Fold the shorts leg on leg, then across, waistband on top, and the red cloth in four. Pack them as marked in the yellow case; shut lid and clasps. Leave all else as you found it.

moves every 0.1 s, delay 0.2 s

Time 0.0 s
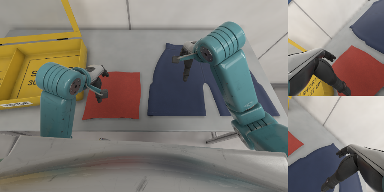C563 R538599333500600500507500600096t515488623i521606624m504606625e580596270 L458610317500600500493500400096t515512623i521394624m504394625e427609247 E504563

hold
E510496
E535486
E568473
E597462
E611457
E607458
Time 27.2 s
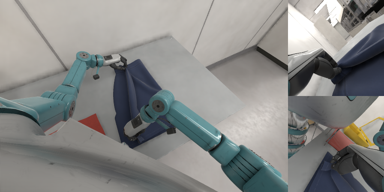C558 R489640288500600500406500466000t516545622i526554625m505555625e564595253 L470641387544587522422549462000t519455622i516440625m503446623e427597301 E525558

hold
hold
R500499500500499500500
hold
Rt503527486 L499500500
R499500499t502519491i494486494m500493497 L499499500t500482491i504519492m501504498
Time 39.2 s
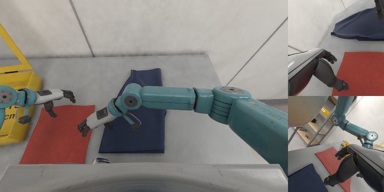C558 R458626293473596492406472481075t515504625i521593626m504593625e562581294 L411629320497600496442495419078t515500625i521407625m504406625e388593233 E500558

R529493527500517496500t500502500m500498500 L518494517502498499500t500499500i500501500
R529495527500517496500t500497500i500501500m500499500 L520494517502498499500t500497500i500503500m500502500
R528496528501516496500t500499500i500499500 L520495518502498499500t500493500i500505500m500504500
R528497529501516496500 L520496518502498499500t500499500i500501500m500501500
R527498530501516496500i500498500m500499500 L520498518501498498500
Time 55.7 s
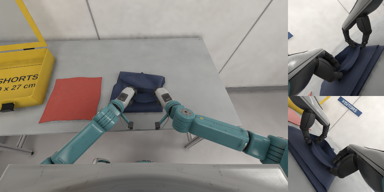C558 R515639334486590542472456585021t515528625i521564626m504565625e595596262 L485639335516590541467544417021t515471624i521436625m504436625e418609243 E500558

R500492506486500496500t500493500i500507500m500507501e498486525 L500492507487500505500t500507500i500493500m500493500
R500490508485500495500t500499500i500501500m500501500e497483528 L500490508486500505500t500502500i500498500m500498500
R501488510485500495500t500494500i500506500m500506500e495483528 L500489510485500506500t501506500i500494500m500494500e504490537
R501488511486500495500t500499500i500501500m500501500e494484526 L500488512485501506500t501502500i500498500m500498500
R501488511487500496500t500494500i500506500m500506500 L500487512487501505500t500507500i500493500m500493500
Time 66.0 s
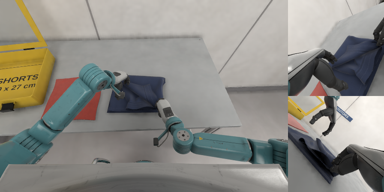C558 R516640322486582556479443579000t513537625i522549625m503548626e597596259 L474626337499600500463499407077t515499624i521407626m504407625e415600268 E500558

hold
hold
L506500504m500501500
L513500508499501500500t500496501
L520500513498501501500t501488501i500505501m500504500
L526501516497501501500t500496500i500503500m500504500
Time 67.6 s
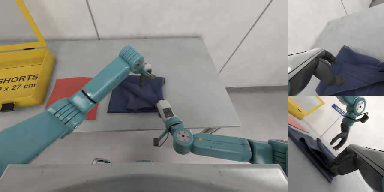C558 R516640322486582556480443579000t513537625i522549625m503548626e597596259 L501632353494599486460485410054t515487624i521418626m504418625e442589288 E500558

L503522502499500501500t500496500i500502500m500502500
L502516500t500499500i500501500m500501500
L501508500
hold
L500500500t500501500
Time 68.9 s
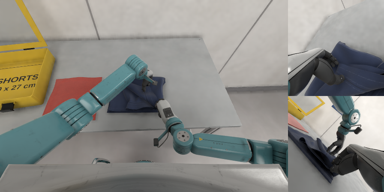C558 R516640322486582556480443579000t513537625i522549625m503548626e597596259 L502642354493599484461483410024t517468622i521433624m504426624e445590287 E500558

L499501498499499500500t500491497i500509498m500509499
L499501499499498500500i500510498m500506500
L500500501500501500500t498515507i501492503m500494503
Lt499503503i500500501m500498502
L500499500t501490497i500509497m500504499
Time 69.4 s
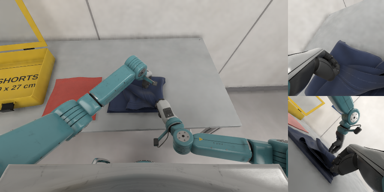C558 R516640322486582556480443579000t513537625i522549625m503548626e597596259 L501643353494598484463482409000t517452618i521443622m504442622e445591286 E500558

Lt503479491i499515495m500509498
Li499512495m500507498
Lt499512505i500495502m500496503
Lt500509505i501499502m500500503
Lt500507504
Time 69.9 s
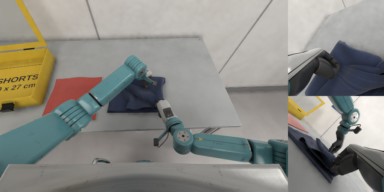C558 R516640322486582556480443579000t513537625i522549625m503548626e597596259 L501642353493598484462483409000t515451619i520444623m504445622e445590286 E500558

Lt500500502i500502501m500504501
Lt500497501i500504500m500505500
Lt500496501i500505500m500505500
Lt500495500i500505500m500506500
Lt500495500i500505500m500506500
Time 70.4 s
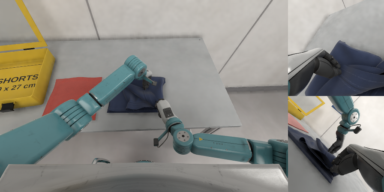C558 R516640322486582556480443579000t513537625i522549625m503548626e597596259 L501642353493598484462483409000t515458625i521445625m504448626e445590286 E500558

Li500506499
Lm500502499
L500499499501500500500t501484495i499509497m500505497
L499496499502500499500t503471488i498517492m501509494
L498493497502501499500t505460479i497524487m502513492
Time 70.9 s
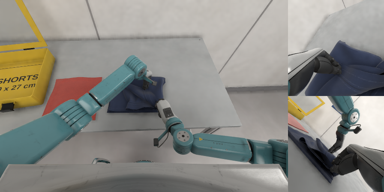C558 R516640322486582556480443579000t513537625i522549625m503548626e597596259 L501642353493598484462483409000t515457626i522448626m504451626e444591286 E500558

L497490496503502499500t506462480
L496488495504503498500
L494487494504503498500t507465481
L493487493504503498500
L494487492505503498500m503511494
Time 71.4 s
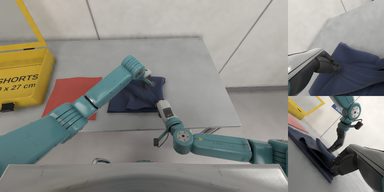C558 R516640322486582556480443579000t513537625i522549625m503548626e597596259 L500638351496599490458489410000t513451624i521449626m502453625e438593284 E500558

L493488491505503497500t507467482
L492489491506505496500t502506501i500501500m502496501
L491490491506506496500m501497500
L491491491506506497500
L491492489506505497500t500501500
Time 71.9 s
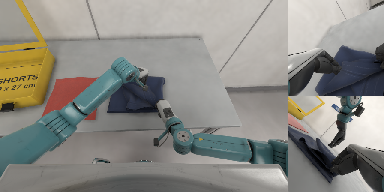C558 R516640322486582556479443579000t513537625i522549625m503548626e597596259 L496631347501600500452501412000t515454624i522446627m504452625e429597279 E500558

L490492489506505496500t501494497i499507497m500501499
L490493489506505496500t501490496i499509497m500502499
L491495491505505497500t502484494i498512495m500504498
L493496493504504498500t503478490i498516492m501506496
L495498495502503498500t503485494i498512495m501504498
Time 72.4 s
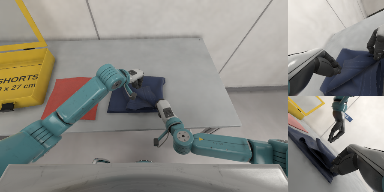C558 R516640323486582556479443579000t513537625i522549625m503548626e597596259 L491627342508599512443515419000t514455624i521449626m504451625e418599272 E500558

L497499497t504483493i500513494
Lt504478489i501518492m500507496
L500500500501500500500t504480491i499517493m500506497
L500500500t504480491
Lt503483493i497514494
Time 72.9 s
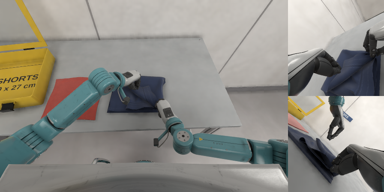C558 R516640322486582556480443579000t513537625i522549625m503548626e597596259 L489626340510598514441518421000t514453623i523449626m504451624e415599270 E500558

Lt501503501i496497501m501500500
Lt501505502m500499500
Lt503491496i498507497m501505498
Lt504486493i498511494m501507496
Lt504487494i498511495
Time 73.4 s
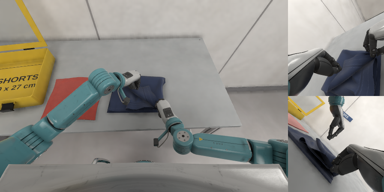C558 R516640322486582556480443579000t513537625i522549625m503548626e597596259 L489626340510598515441518421000t514449622i522453624m504450625e415599270 E500558

Lt504485493i497511495
Lt504480489i497514493m501509495
Lt505482491i498513493m501509496
Lm501510495
Lt505481490i498514493m500510495
Lt504481490i497512494
hold
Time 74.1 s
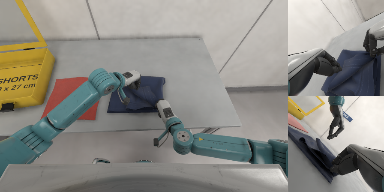C558 R516640322486582556480443579000t513537625i522549625m503548626e597596259 L489626340510598515441518421000t514449622i523454624m504449625e415599270 E500558

Lt504485493i498511495m501508496
Lt505486493i499511495
Lt506487494i500510495m502508496
Lt505489495i499508496m502507497
Lt503488494m501507496
Lt504484492i496509495m501509496
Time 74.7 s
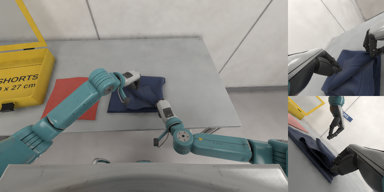C558 R516640322486582556480443579000t513537625i522549625m503548626e597596259 L489626340510598515441518421000t514449621i523456623m504449625e415599270 E500558

Lt504484492
hold
Lt503487494i496506497m501508496
hold
Li496506497
Lt503489495m501507496
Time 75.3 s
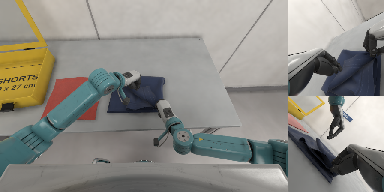C558 R516640322486582556480443579000t513537625i522549625m503548626e597596259 L489626340510598515441518421000t515447621i523455623m504450626e415599270 E500558

Lt503490495i497507497
Lt503489494i497508496
Lt503487493i497510495
Lt504485492i498511494m500509495
Lt506479489i499514492m501512494
Lt507478488i500514492
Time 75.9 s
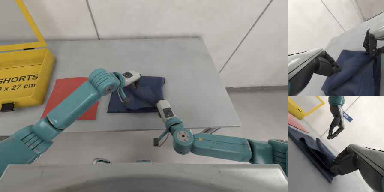C558 R516640322486582556480443579000t513537625i522549625m503548626e597596259 L489626340510598515441518421000t511449621i519455623m503448626e415599270 E500558

L503501501499498500500t505485492i498509495m501509495
L506502504498496501500t503497499i499501499m500505498
L511503507496493502500t502514502i500488502m500495499
L515505509495491503500t501514504i500488503m500499500
L517508510494488503500t502517504i500488503m500494500
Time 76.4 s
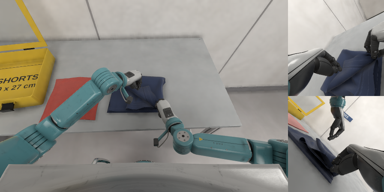C558 R516640322486582556480443579000t513537625i522549625m503548626e597596259 L493627342508599511447513416000t513448620i521453622m504446625e420599272 E500558

L517511510494486503500t502514505i501491503m500497501
L514512508493486503500t502520504i500485503m500492500
L511513505493487504500t502525505i500481503m500490500
L507516503496490503500t503530505i500477504m500485501
L505518501499494501500i500484501m501487501
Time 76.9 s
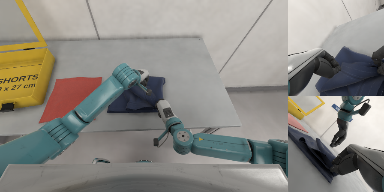C558 R516640322486582556480443579000t513537625i522549625m503548626e597596259 L499633346501600500466501406005t513461623i521443624m503439625e436599276 E500558

L502519500
L502518499500499500500
L501515500500499500500
L501511500
L500506500500499500500
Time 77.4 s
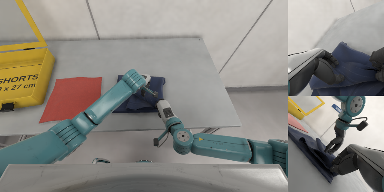C558 R516640322486582556480443579000t513537625i522549625m503548626e597596259 L501642346500600499472499404037t515479625i521427625m504427626e440600274 E500558

hold
hold
L499501500
hold
L500502500
L500502500
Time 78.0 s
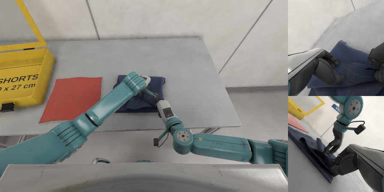C558 R516640323486582556480443579000t513537625i522549625m503548626e597596259 L501643346500600499473499404037t515479625i521427625m504427626e440600274 E500558

L500502500
L500502500
L500502500
L500502500t500501499
L500502500m499500499
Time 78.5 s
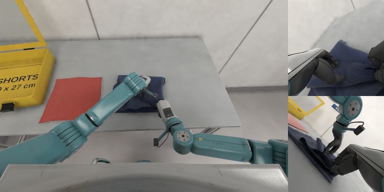C558 R516640323486582556479443579000t513537625i522549625m503548626e597596259 L501644346500600499473499404037t515479625i521427625m504427626e440601274 E500558

L500502500
L500502499t500501500
L499502498t500491499i499506499m500503500
L499502497t502478496i499514497m501507499
L499502496t503468490i499521494m501511497
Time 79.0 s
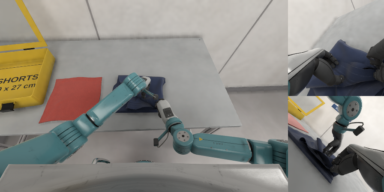C558 R516640323486582556480443579000t513537625i522549625m503548626e597596259 L501645346500600499473499404036t515478624i521428625m504427625e440601274 E500558

L499502496t503472489i500519494m501512497
L499502497t502482492i500513495m500510497
L499502497t501490496i500510497m500508499
L499502497t501490496i499512496m500506499
L499502496t502489496i499513496m500505500
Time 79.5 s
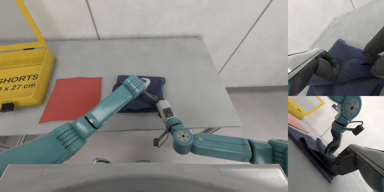C558 R516640322486582556480443579000t513537625i522549625m503548626e597596259 L500646344500600499473499404000t517451617i521444622m505443621e439602272 E500558

L499502496t502487495i499515495m500505500
L499502497500500500500t502486494i499516494m500505499
L500503498t503485493i499518493m500506498
Lt503485493m500506498
L500503498t499514507i499496502m500495504
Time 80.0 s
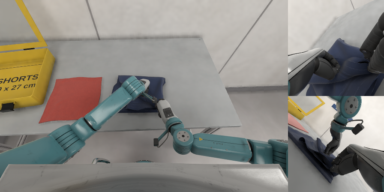C558 R516640322486582556479443579000t513537625i522549625m503548626e597596259 L500646343500600500473500404000t516450618i523446624m504448622e438602271 E500558

L500500500500500500500t499511505i497497501m500495503
Lt501498500i496505498m500500501
Lt503480491i498515494m500507497
Lt504475487i499517492m500508496
Lt504478488
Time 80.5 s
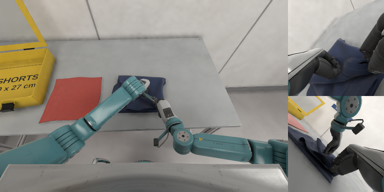C558 R516640322486582556479443579000t513537625i522549625m503548626e597596259 L500646343500600500473500404000t514452621i521447624m504448623e438602271 E500558

Lt504486493i498512495m501504498
Lt503491496i497509496m501502499
L500499500t504483491i497515493m501505498
L500495500t505479488i498518491m500507496
L500490501499501501500t506478488i500519491
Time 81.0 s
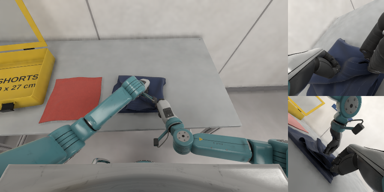C558 R516640322486582556479443579000t513537625i522549625m503548626e597596259 L500645343500600500473500404000t513451620i519446624m504448623e438602271 E500558

L500485501498502501500
L501482501498503500500t505482490i498516492m501506497
L501482502498503501500t504493497i500509496m501502499
L501484502496504502500t503511503i501497500m501494501
L501487503494506502500t503520504i502490501m500489502
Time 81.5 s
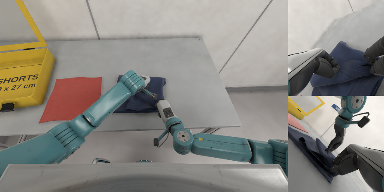C558 R516640322486582556479443579000t513537625i522549625m503548626e597596259 L500638343499600497470497405000t512450620i519446624m503448623e438600274 E500558

L501490505494507503500t502516504i501494501m500492502
L501491507494508503500t501515502i501490501m500491501
L501491508493508503500t500506500i500496500m500496500
L501493509493507503500t500509500i500492500m500492500
L501494509493507503500t500503500i500497500m500497500
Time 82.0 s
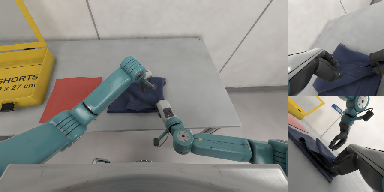C558 R516640322486582556480443579000t513537625i522549625m503548626e597596259 L500632346492599485457483411021t515471624i521435625m504435625e441594282 E500558

L501495508493508503500t500507500i500493500m500493500
L501497507494508503500t500504500i500496500m500497500
L501499506494507503500t500509500i500492500m500492500e506484514
L500504505495506502500t500504500i500497500m500497500e503487511
L499512504497505502500t500508500i500493500m500492500e502491507
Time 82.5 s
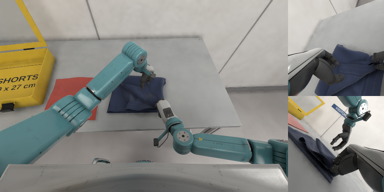C558 R516640322486582556480443579000t513537625i522549625m503548626e597596259 L500630349483596476447470420039t515480624i521426625m504426625e445586290 E500558

L499518503498504502500t500504500i500497500m500496500e501493505
L499521502498503501500t500508500i500492500m500492500e501493505
L499520502498502501500t500503500i500497500m500497500e500495504
L499515501499502500500t500507500i500492500m500493500e500497503
L500509501t500511500i500489500m500489500e500498501
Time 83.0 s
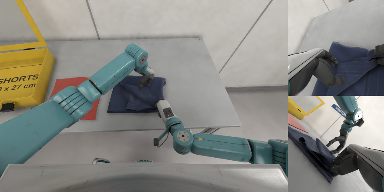C558 R516641322486582556479443579000t513537625i522549625m503548626e597596259 L500639351479594473443466425054t515488624i521418625m504418625e446582294 E500558

L499504500t500514500i500487500m500487500
L500501500500500500500
hold
Li500498500m501497500
hold
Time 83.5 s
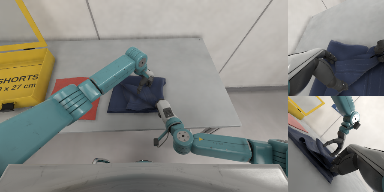C558 R516641323486582556479443579000t513537625i522549625m503548626e597596259 L500641351479594473442466426082t515503624i521405626m504405625e446582294 E500558

hold
Li499499500
hold
L498501498
L495502494
L493502492m500499500
L492502491i500500499
L492501491
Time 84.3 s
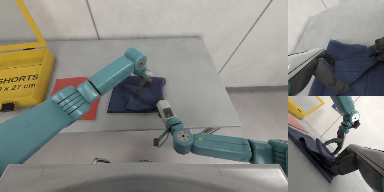C558 R516641322486582556479443579000t513537625i522549625m503548626e597596259 L498641349479594473442466426085t515503624i521403625m504403625e444583293 E500558

L492501491m499501500
L493501492i501501500
L493501491
L493500491i501502501m500502500
L493500491
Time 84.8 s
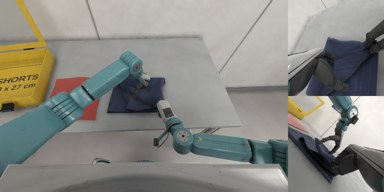C558 R516641322486582556479443579000t513537625i522549625m503548626e597596259 L494642344479594473442466426085t515503624i521403625m504403625e438587290 E500558

L496501493
L498501497
Lm500502500
L500500500
Li499501500
L500500499
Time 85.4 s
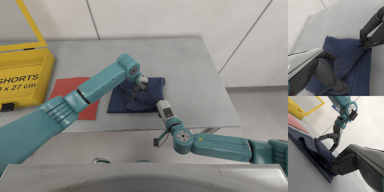C558 R516641322486582556479443579000t513537625i522549625m503548626e597596259 L492642342479594473442466426083t515503624i522404625m504404625e435588289 E500558

L499499498
L497499495m501500501
L495498493
L493497491
L492497489
L491498488i500499500
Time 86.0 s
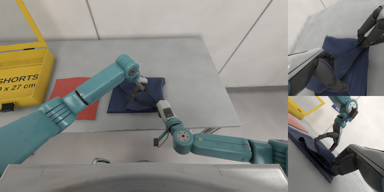C558 R516641322486582556479443579000t513537625i522549625m503548626e597596259 L491641340479594473442466426083t515503624i521405625m504404626e432590287 E500558

L491499488501501500500
L491500488501502500500m500500499
L491500488501502499500
L490500488501502499500
L489500488501502499500
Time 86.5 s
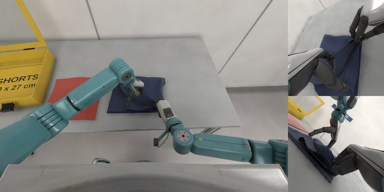C558 R516641322486582556479443579000t513537625i522549625m503548626e597596259 L486640333479595475441467426084t515503624i521404625m505405625e424592283 E500558

L489500488500502499500
L490500489500502499500
L490500489501502499500
L489500488501502499500
L488500488501502499500
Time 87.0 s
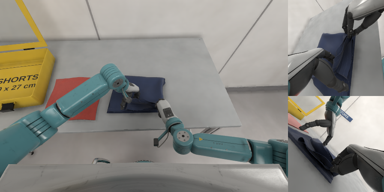C558 R516641322486582556479443579000t513537625i522549625m503548626e597596259 L480640327480595478437470428084t515503624i521404625m505404625e416594278 E500558

L488501489501502499500
L489501489501502499500i500501500
L489501488501502499500
L488501489501502499500
L487501489501503499500
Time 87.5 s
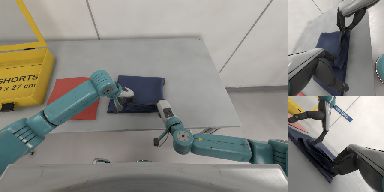C558 R516641322486582556479443579000t513537625i522549625m503548626e597596259 L475640321481596480434473430084t515503624i521403625m505404625e408594272 E500558

L488501489
L490501490501502499500
L491499491502501498500i501502500
L491496491502501498500
L492492491502500498500
